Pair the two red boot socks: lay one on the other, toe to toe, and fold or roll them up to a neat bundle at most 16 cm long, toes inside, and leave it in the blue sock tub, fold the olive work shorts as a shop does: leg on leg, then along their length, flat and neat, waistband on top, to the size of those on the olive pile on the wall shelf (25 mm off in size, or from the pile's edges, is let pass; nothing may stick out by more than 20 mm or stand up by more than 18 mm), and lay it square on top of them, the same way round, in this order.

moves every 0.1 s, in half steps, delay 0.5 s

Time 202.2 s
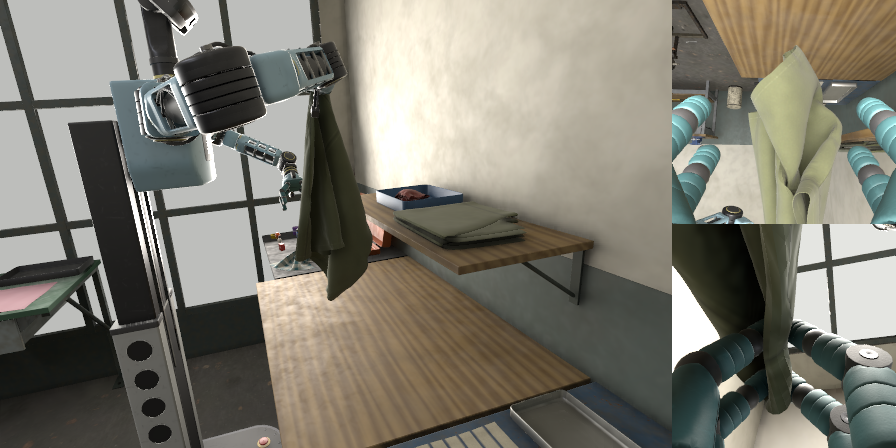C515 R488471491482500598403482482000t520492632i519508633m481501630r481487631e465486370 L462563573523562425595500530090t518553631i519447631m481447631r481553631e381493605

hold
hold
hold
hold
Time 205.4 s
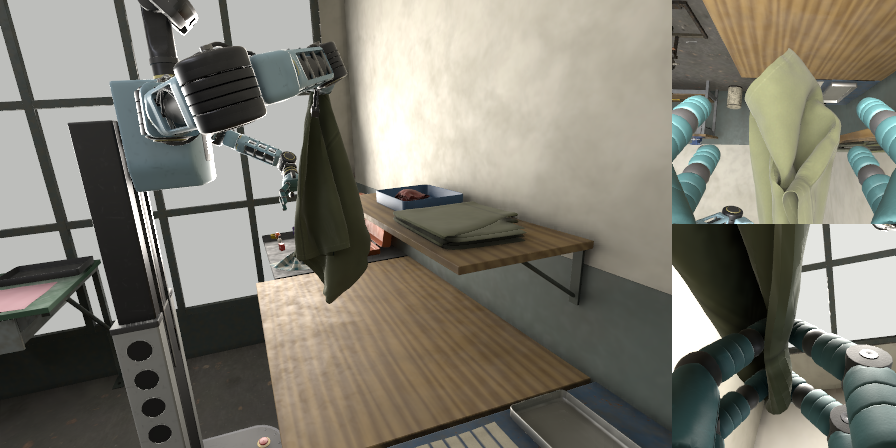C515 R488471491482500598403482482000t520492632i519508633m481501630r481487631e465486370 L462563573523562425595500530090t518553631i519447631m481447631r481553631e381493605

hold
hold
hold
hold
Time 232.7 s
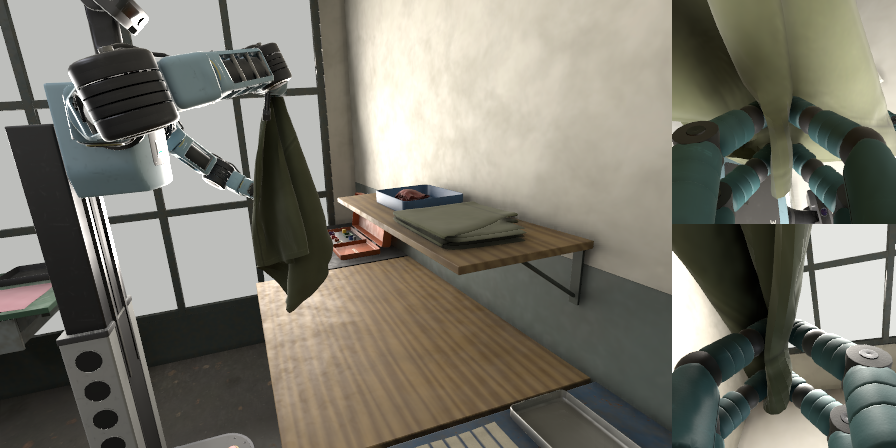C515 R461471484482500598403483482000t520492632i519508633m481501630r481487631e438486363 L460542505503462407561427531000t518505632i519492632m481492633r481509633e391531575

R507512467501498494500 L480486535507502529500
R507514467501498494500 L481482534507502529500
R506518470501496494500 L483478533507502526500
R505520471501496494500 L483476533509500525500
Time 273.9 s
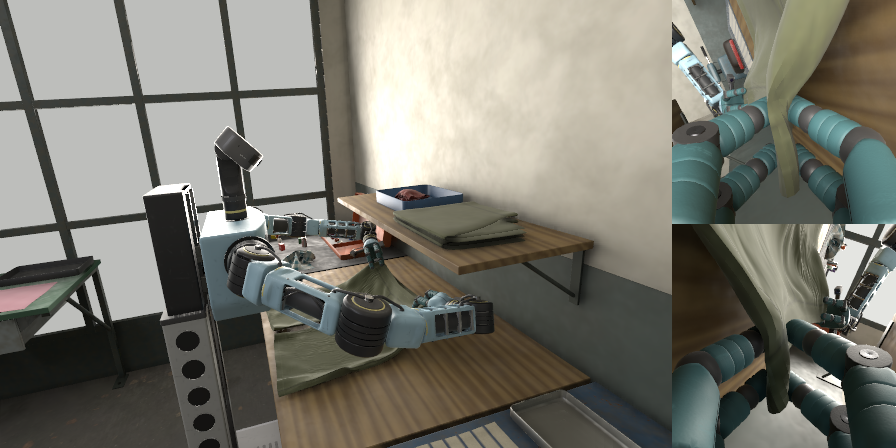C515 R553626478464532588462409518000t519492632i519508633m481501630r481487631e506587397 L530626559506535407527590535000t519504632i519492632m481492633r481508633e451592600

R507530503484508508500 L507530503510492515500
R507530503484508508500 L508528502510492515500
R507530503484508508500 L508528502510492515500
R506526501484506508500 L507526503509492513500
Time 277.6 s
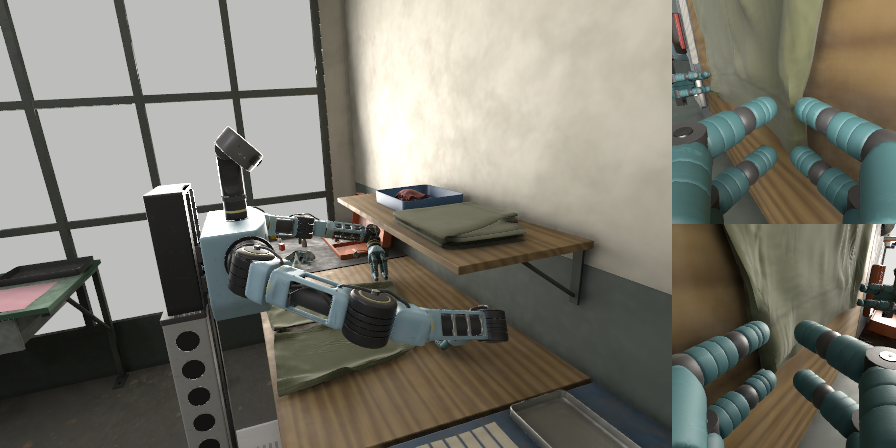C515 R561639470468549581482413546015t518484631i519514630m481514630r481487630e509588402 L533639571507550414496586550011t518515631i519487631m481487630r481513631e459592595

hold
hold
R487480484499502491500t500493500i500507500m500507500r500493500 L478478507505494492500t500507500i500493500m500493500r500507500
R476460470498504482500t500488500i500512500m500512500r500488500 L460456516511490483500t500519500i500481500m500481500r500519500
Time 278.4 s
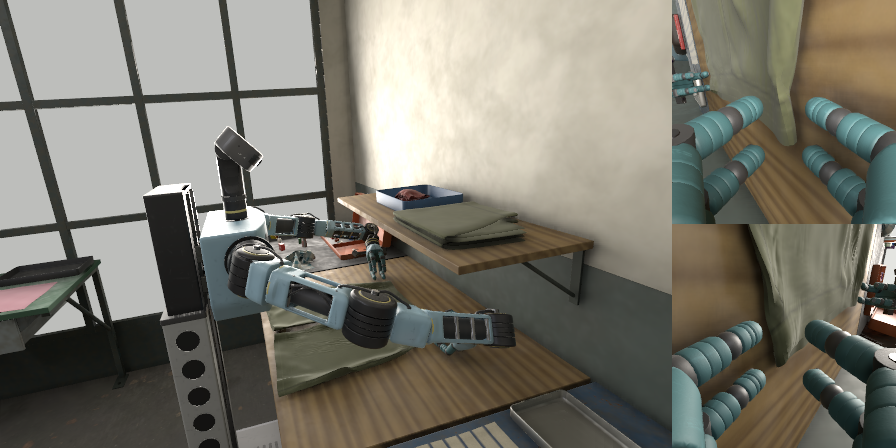C515 R562639466468549581482413546026t518479631i519521631m481521631r481479631e509588402 L532639575507550414496586550025t518521631i519479631m481479631r481521631e460592594

R466452465496494472500 L451452505518502472500t500508500
R463464476495484470500 L457462497518514469500
R462474486494474468500 L464472488520522468500
R463480491494470468500 L467476486522526467500
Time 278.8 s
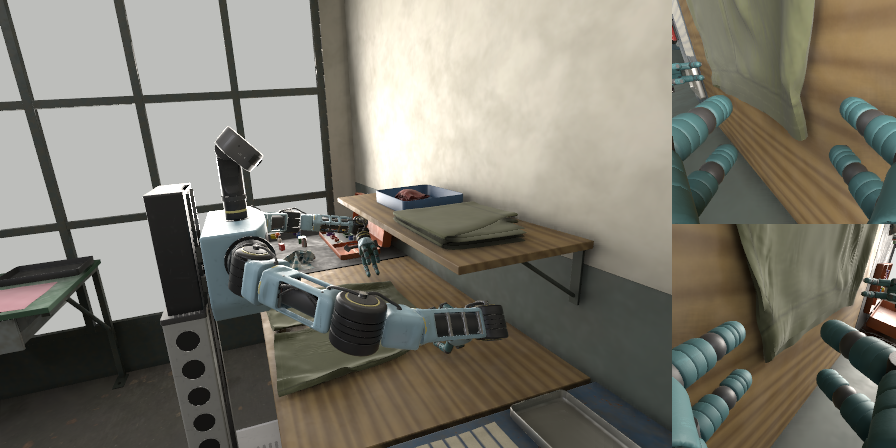C515 R558632460477554581473417548047t518468631i519531631m481531631r481469631e502582389 L525632578518555419501583556078t518548632i519454633m481454632r481546632e442587607

R461482492493470467500 L466478484523526466500
R460480493493470467500 L466478484523526466500
R459480491493470467500 L466478484523526466500
R461480492493470467500 L466478484523528469500
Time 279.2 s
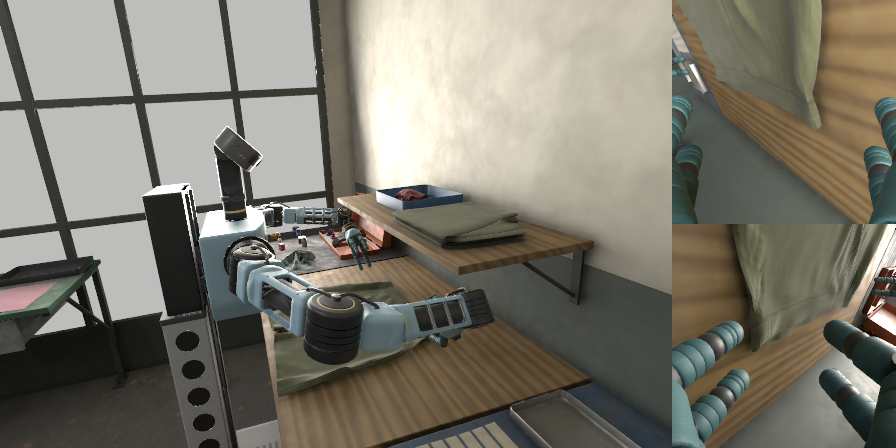C515 R553624454485559579459423550049t518467631i519532631m481532631r481467631e492577379 L517623580528559425512576564112t518565632i519435631m481434631r481565631e426582612

R461482492493470467500 L467478483523528469500
R461482492491472468500 L467478483523526469500
R459470496492470465500 L462476486523526466500
R452460500492470462500 L453474490522526464500
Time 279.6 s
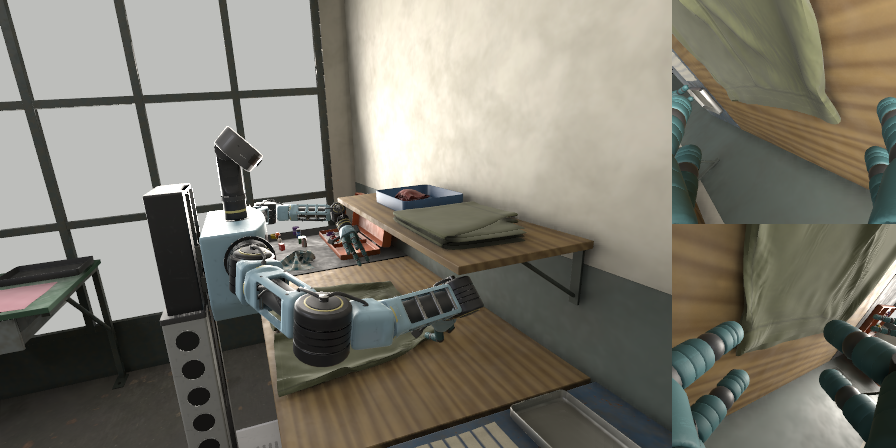C515 R547621452484565574438435544049t518467631i519532631m481532631r481467631e488576375 L512620578530563429535562570112t518566632i519435631m481434631r481565631e419579613

R487488506499500498500 L493502512491492508500
L505512516484484520500
L511516517
R494490506501500497500
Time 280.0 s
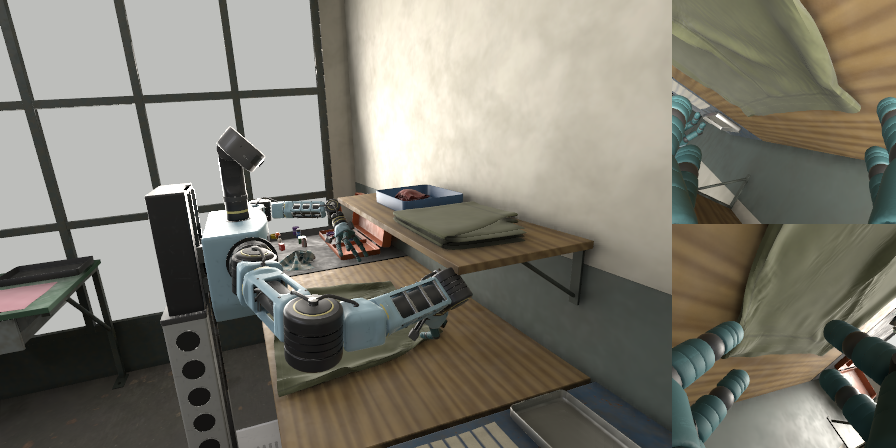C515 R542620450484571569422449535049t518467631i519533631m481532631r481467631e484574372 L509617574531567433555545570112t518566632i519434631m481434631r481565631e413576613

R496492505
R492502503500500500500
R491510501
R488516500
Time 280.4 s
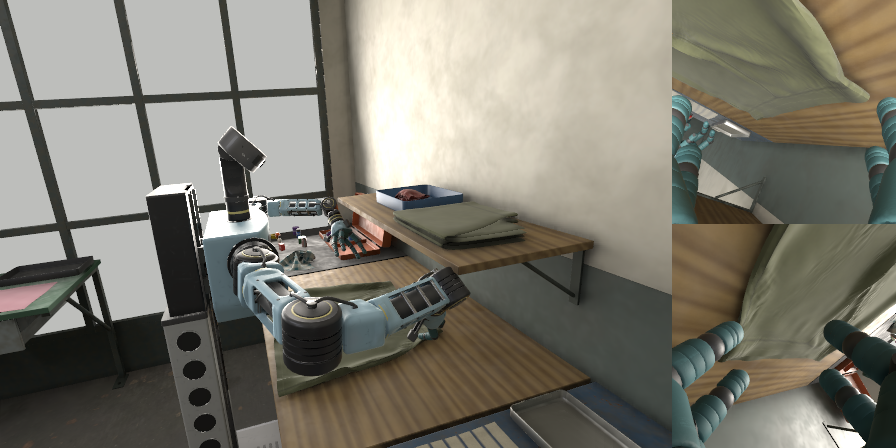C515 R540620450484572568421449535049t518467631i519533631m481532631r481467631e483574372 L507615574532568434559541570112t518566632i519434631m481434631r481565631e411575613

R493518497
hold
hold
hold
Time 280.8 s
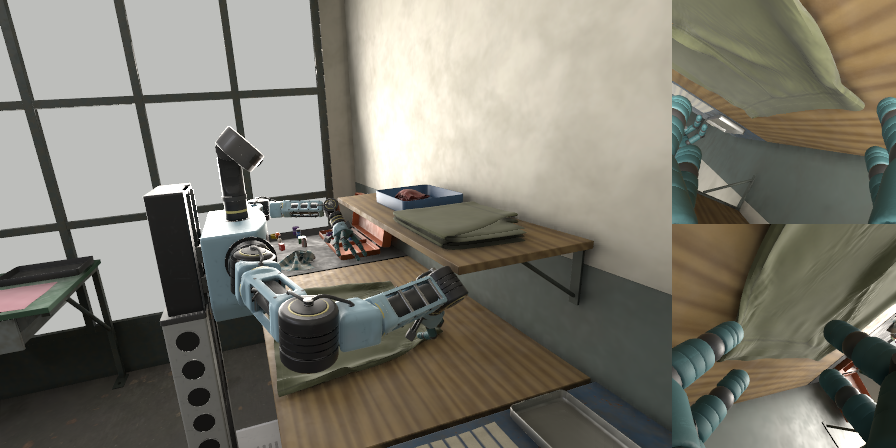C515 R540620450484571568421449535049t518467631i519533631m481532631r481467631e483574372 L507616575531567433556544570112t518566632i519434631m481434631r481565631e412576613

hold
B496500500
B483500500
B467500500
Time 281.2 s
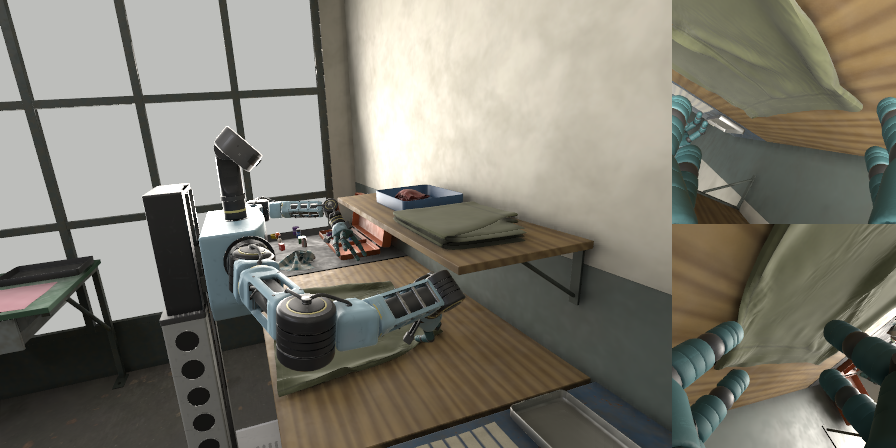C515 R538622450484572568421449535049t518467631i519533631m481532631r481467631e483575372 L507617575531567433556544570112t518566632i519434631m481434631r481565631e413576613

B454500500
B451500500
B458500500
B474500500
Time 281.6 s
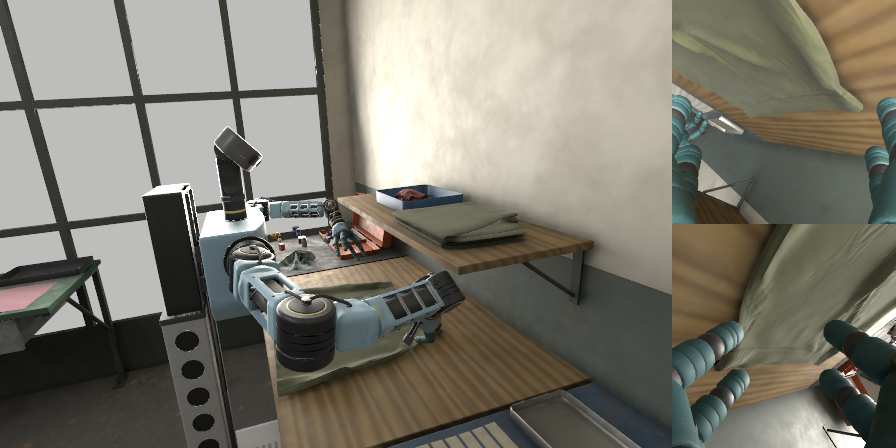C515 R538623450483572568422449535049t518467631i519533631m481532631r481467631e483575372 L506617575531567433556544570112t518566632i519434631m481434631r481565631e413576613

hold
hold
hold
hold
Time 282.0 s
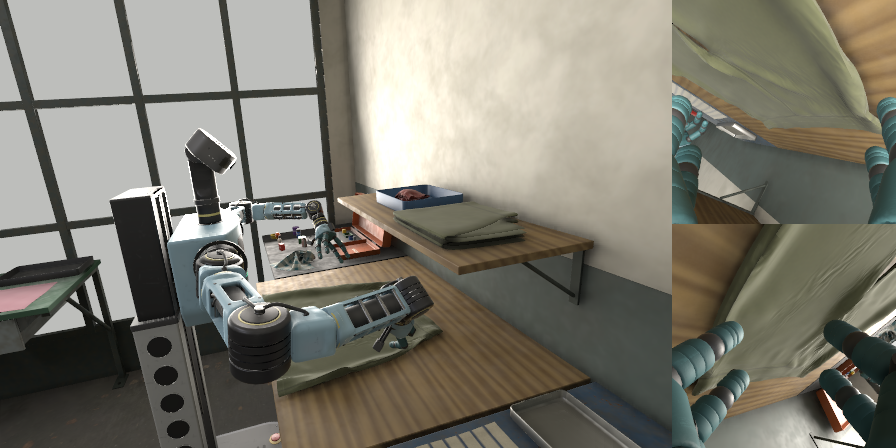C515 R519622444484572568421449535049t518467631i519533631m481533631r481467631e467574367 L487616570532567433556543570112t518566632i519434631m481434631r481565631e397576609

hold
hold
hold
hold
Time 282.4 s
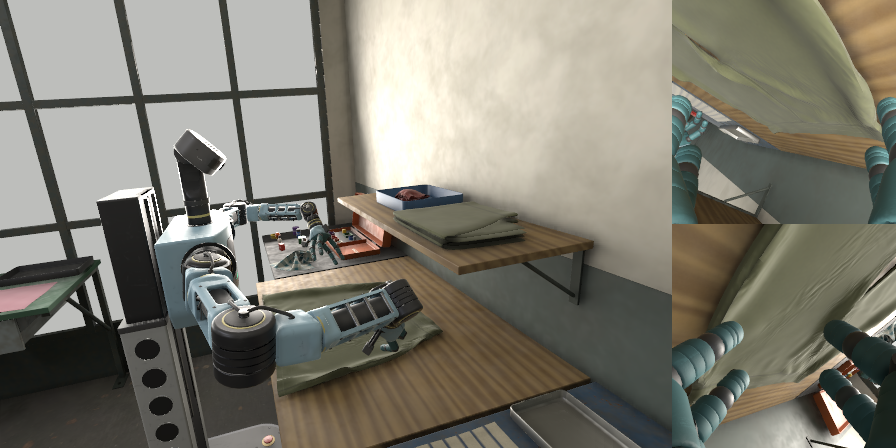C515 R517623444484572568422449535049t518467631i519533631m481533631r481467631e461575366 L485617569531567433556544570112t518566632i519434631m481434631r481565631e391576607

R500496500 L499496498
R497484499e500486500 L497484499e500486500
R497468499e500470500 L497468499e500470500
R497450499e500454500 L498450501e502454499
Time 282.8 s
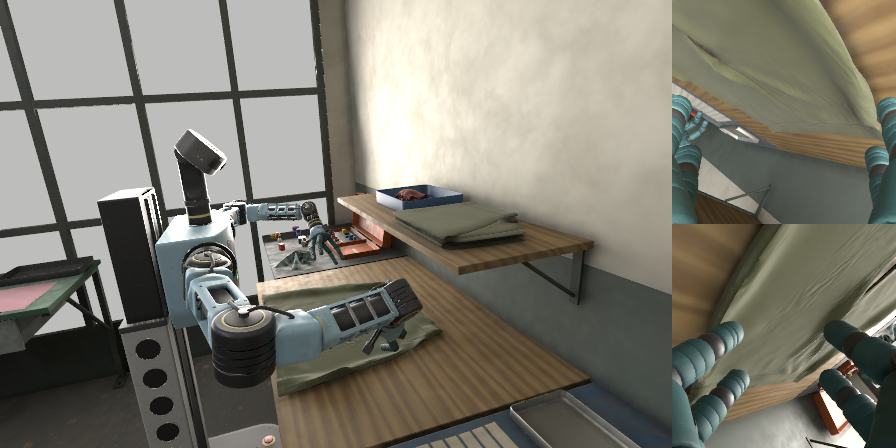C515 R516622444484572568421449535049t518467631i519533631m481533631r481467631e461575365 L485616569531567433556544570112t518566632i519434631m481434631r481565631e391576607

R497436499e501444502 L497436499e503444501
R497430499e501440502 L497430499e503440501
R497432499e501438502 L497432499e503440501
R499436498e501440502 L497436499e503440501
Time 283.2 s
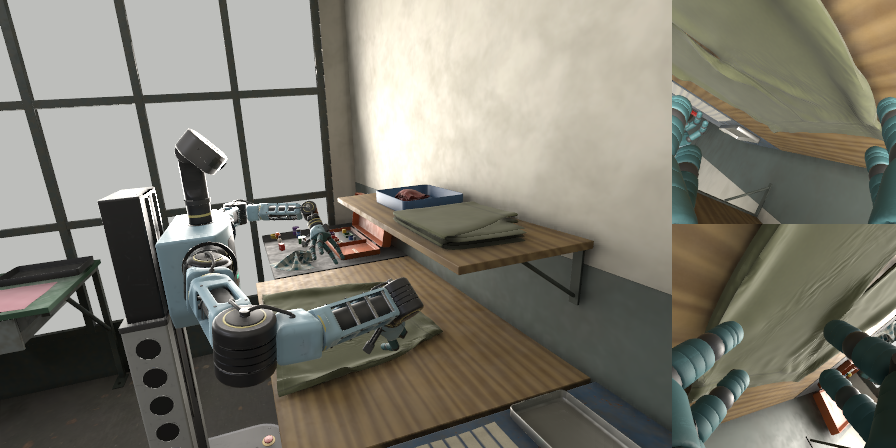C515 R516621444484572568421449535049t518467631i519533631m481533631r481467631e461574366 L485615569531567433556544570112t518566632i519434631m481434631r481565631e391576607

R499440498e503440501 L499440498e503442501
R500442500e503442501 L499442498e503442501
R498448501e503446501 L499448498e503446501
R497460499e503452501 L498458501e503452501
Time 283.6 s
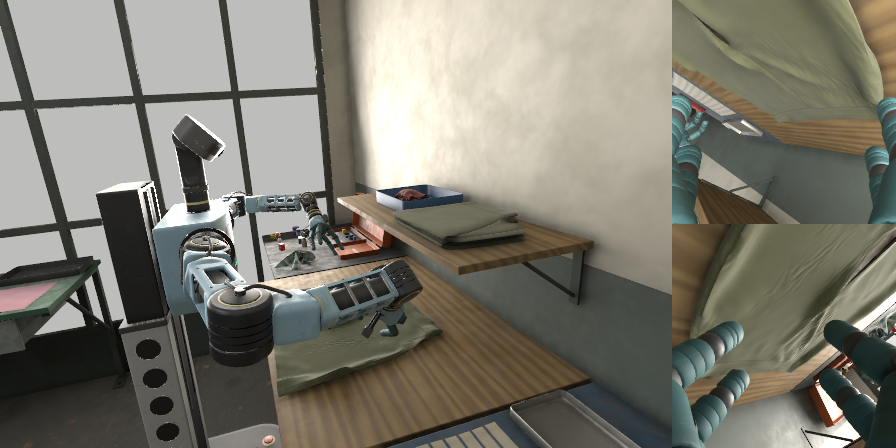C515 R516611444484572568421449535049t518467631i519533631m481533631r481467631e461566365 L485605569531567433556544570112t518566632i519434631m481434631r481565631e391568607

R497476499e503466501 Le502468499
hold
hold
hold
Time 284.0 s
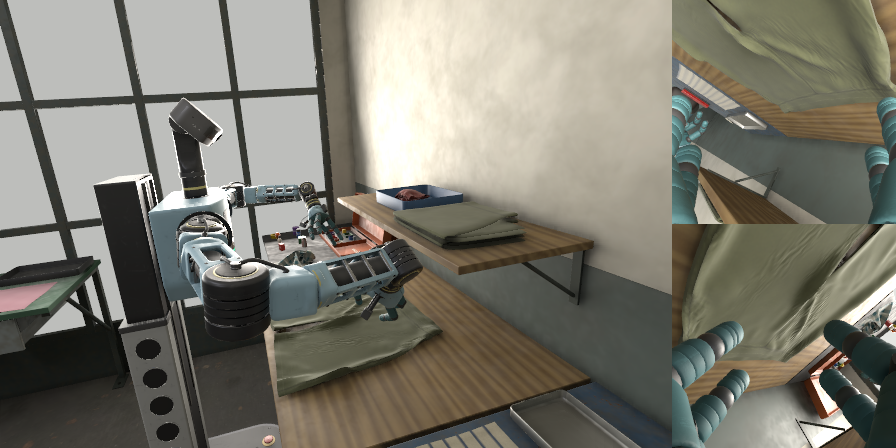C515 R516601444484572568421449535049t518467631i519533631m481533631r481467631e461556365 L485595569531567433556544570112t518566632i519434631m481434631r481565631e391558607

hold
L498496497502502499500
L497486488508510495500
L499476477517522489500
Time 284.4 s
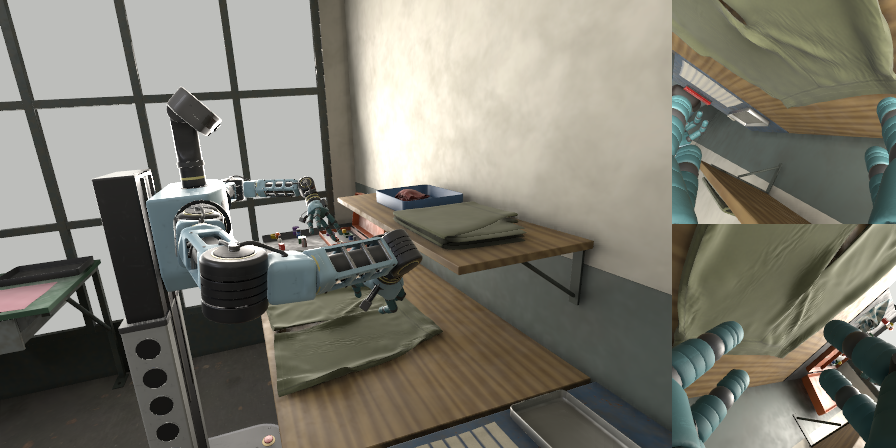C515 R516597444484572568421449535049t518467631i519533631m481533631r481467631e461550365 L485592569531567433556544570112t518566632i519434631m481434631r481565631e391551607

L498468468523530485500
L499464465527534483500
L498464463530534483500
L498462463529534482500
L497464462530534483500
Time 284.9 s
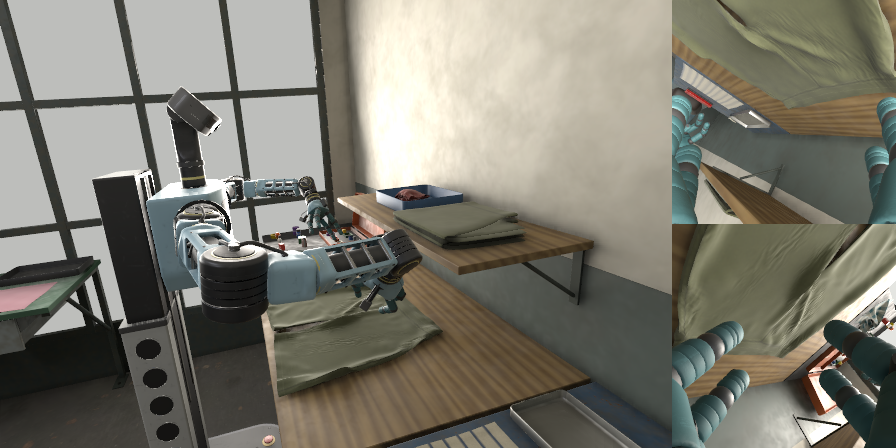C515 R516597444484572568421449535049t518467631i519533631m481533631r481467631e461550365 L485591568530568433559542569112t518566632i519434631m481434631r481565631e391551607

L498464463527534483500
L498464463527534483500
L498464463527534483500
L498464463527534483500
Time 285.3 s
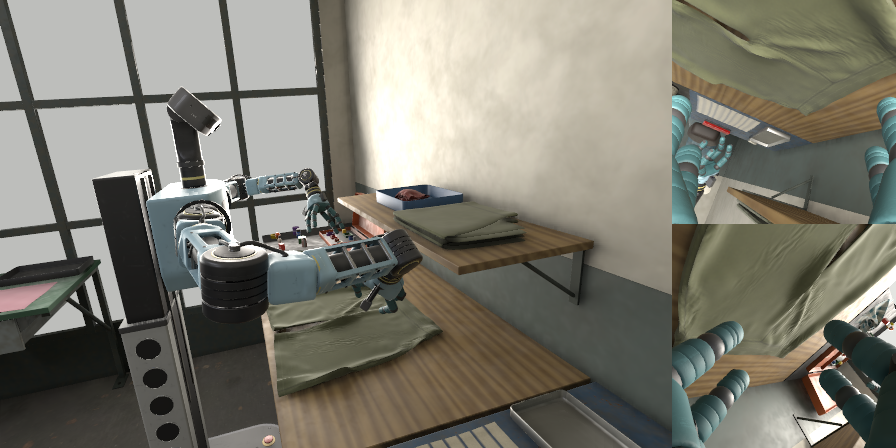C515 R516597444484572568421449535049t518467631i519533631m481533631r481467631e461550365 L485585562525575439574525562112t518566632i519434631m481434631r481565631e395551607

L498464463528534484500
L498462463528534484500
L498464463528534484500
L498464463527534483500
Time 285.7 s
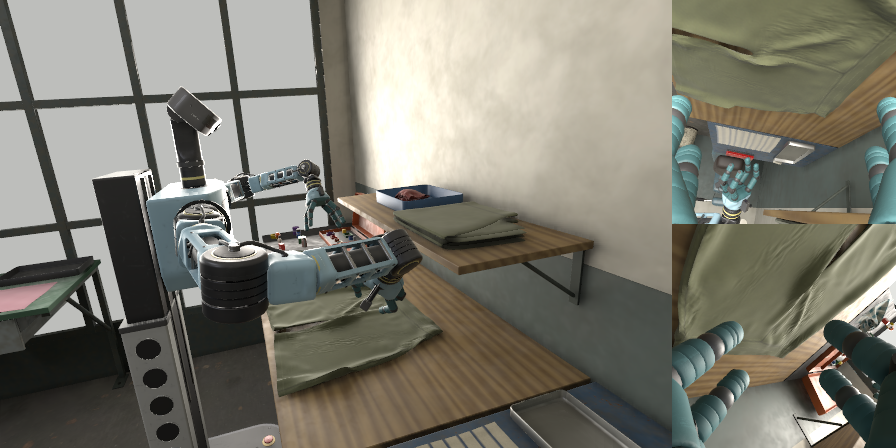C515 R516597444484572568421449535049t518467631i519533631m481533631r481467631e461550365 L484580557522582447587508549112t518566632i519434631m481434631r481565631e400550607

L497464462527534483500
L496464464529534482500
L495464463529534482500
L495464463527534483500
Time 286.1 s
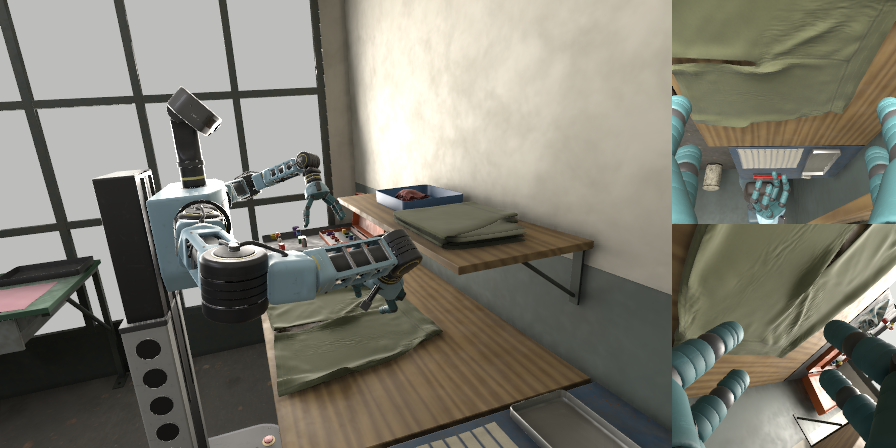C515 R516597444484572568421449535049t518467631i519533631m481533631r481467631e461550365 L484574551520588457595493532112t518566632i519434631m481434631r481565631e406549606

L498464463527534483500
L498466463527534483500
L496466464527534483500
L496466464528534484500
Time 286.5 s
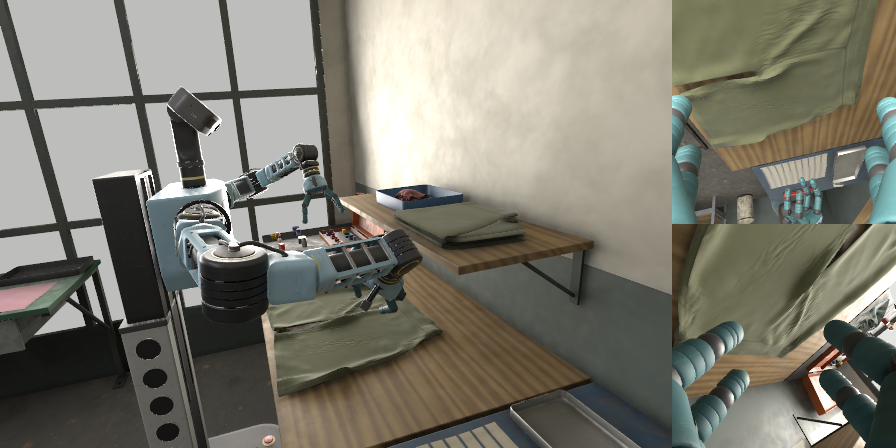C515 R516597444484572568421449535049t518467631i519533631m481533631r481467631e461550365 L484568545522592468598480510112t518566632i519434631m481434631r481565631e414547604

L496466464528534484500
L496466464528534484500
L496466464527534483500
L495466463527534483500
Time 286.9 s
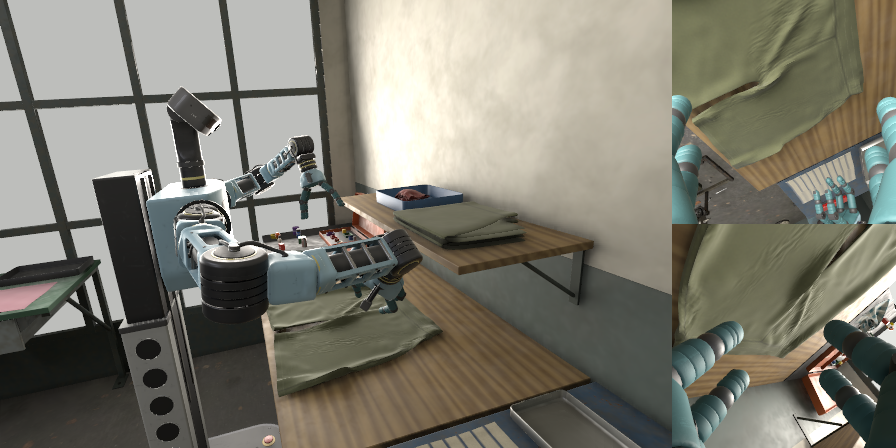C515 R516597444484572568421449535049t518467631i519533631m481533631r481467631e461550365 L484563539526594478595471488112t518566632i519434631m481434631r481565631e421544602

L494464466527534483500
L493466464527534483500
L494466466527534483500e518456476
L496466464527534483500e513446475
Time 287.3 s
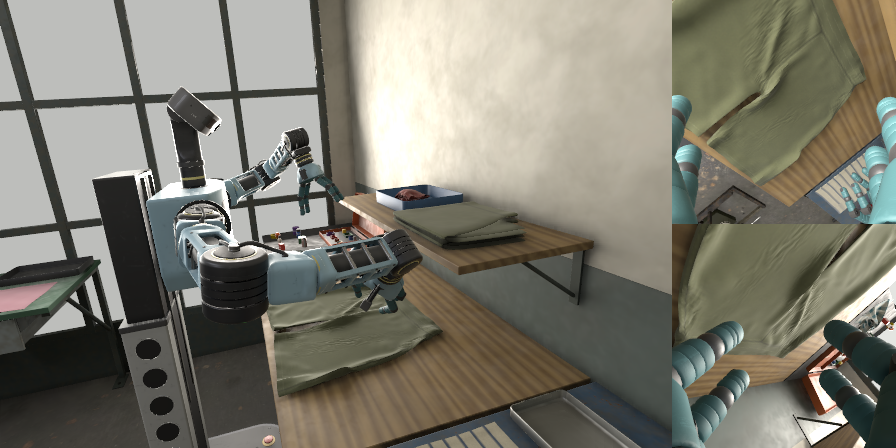C515 R516597443484572568421449535049t518467631i519533631m481533631r481467631e461550365 L484557533531594487587467465112t518566632i519434631m481434631r481565631e428539598

L496466464527534483500e510448475
L494466466527534483500e513456472
L494466466527534483500e509456473
L495466467527534483500e503452475
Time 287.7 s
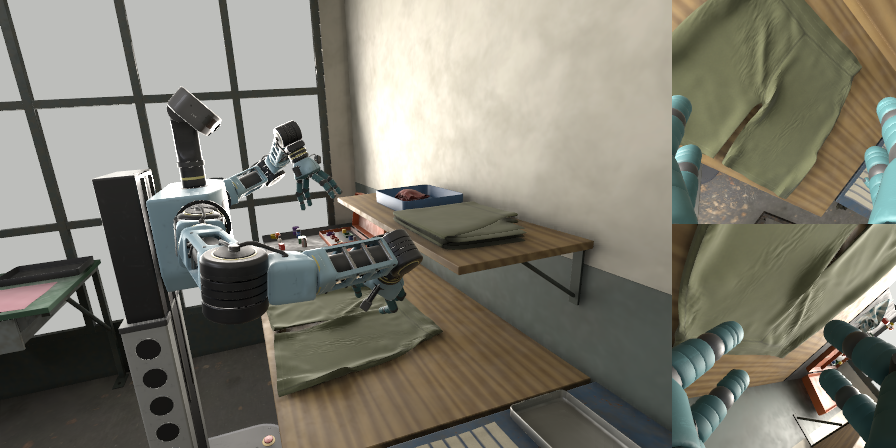C515 R516597443484572568421449535049t518467631i519533631m481533631r481467631e461549365 L484552528538592495575466443112t518566632i519434631m481434631r481565631e433534593

L495466467527534483500e501454473
L494466466529534482500
L494466466527534483500
L494466466527534483500
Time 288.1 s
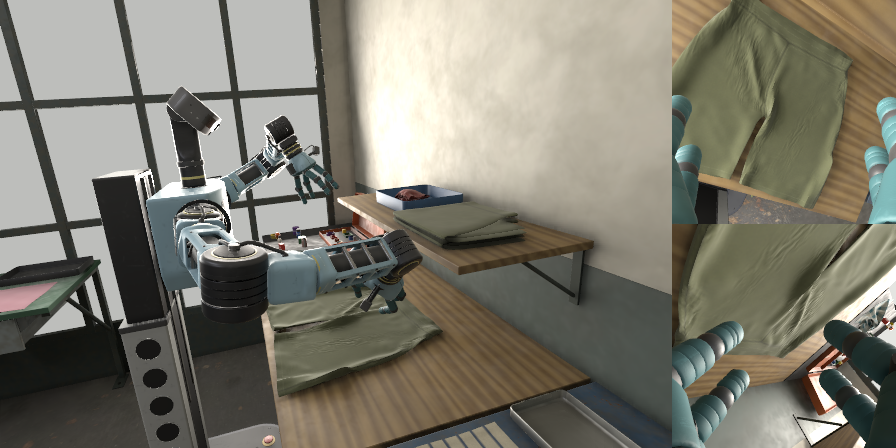C515 R516597443484572568421449535049t518467631i519533631m481533631r481467631e461549365 L484546522547588501559470425112t518566632i519434631m481434631r481565631e436526589

L497468469525532484500
L496478479518524488500
hold
hold
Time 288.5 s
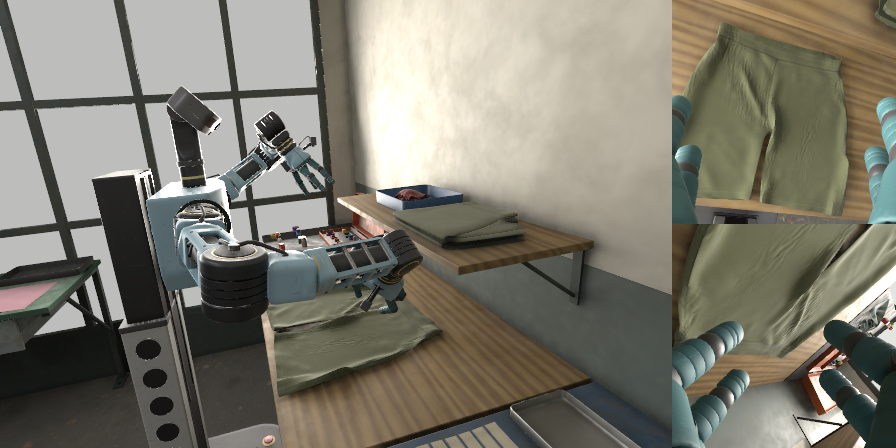C515 R516597443484572568421449535049t518467631i519533631m481533631r481467631e461549365 L484540516556583505540479411112t518566632i519434631m481434631r481565631e436519585

L497498502
hold
hold
hold
